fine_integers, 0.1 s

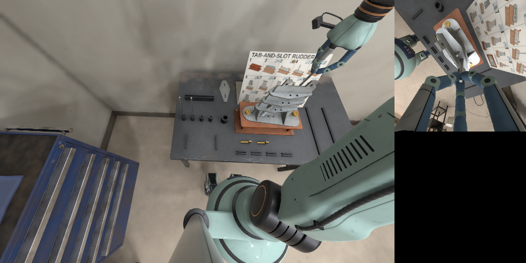R 425 -187 1153, -8 0 -100, 50 -87 -4, 3, tips 0 -8 146, 9 5 146, -9 5 146. Base. Camera 28 213 1500, 37 2 -93, 5 -100 0
42473,-18690,115325,-30089,-8077,1229,269,0,-791,14625,864,498,14602,-872,521,14629,0,0,0

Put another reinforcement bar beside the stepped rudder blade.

42682,-18645,113723,-29537,-7925,3413,0,0,-84,14243,-332,-3,13910,398,-47,13918,-1,15,0
